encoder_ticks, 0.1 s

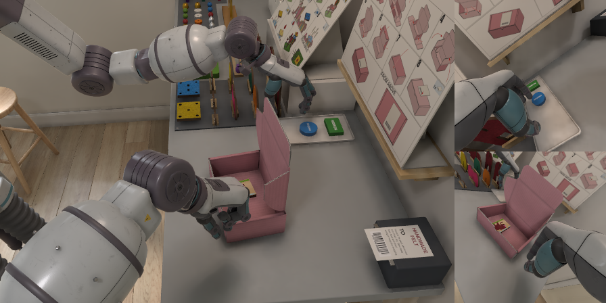R joints 34 51 -42 122 39 -66 25, 563 -171 112, 0 0 -100, 89 46 0, 0, tips 21 45 154, 24 72 155, 8 54 93. L joints 34 21 -13 92 18 -69 11, 776 260 77, 8 -1 -100, -100 5 -8, 62, tips 21 -17 153, 30 -99 155, 5 -100 154. Torso joints 553. Base. Camera 554 -675 775, 3 74 -67, 100 -7 -2
2439,2625,1574,3436,2491,1301,2337,0,21,45,154,24,72,155,8,54,93,2431,2284,1904,3100,2255,1259,2169,62,21,-17,153,30,-99,155,5,-100,154,553,0,0,2048

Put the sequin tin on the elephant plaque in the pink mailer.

2439,2625,1575,3436,2491,1302,2337,1,21,44,154,24,72,155,8,54,93,2454,2272,1897,3052,2248,1285,2162,63,21,-16,153,31,-99,155,5,-100,154,553,0,0,2048
